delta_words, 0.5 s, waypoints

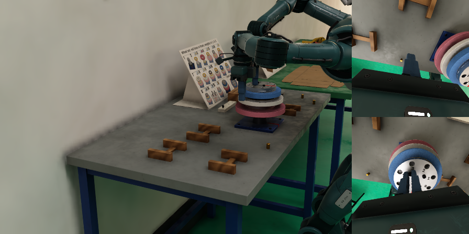R 304 435 1748, -1 100 0, 9 0 100, 8. L 228 448 1571, 0 100 -1, 48 1 88, 0. Base. Camera 620, -1 31 95, 100 3 0

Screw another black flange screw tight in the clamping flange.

R up 1 near 1 tipnear 1 cw 65 close 8 L right 0 open 1 B500500500
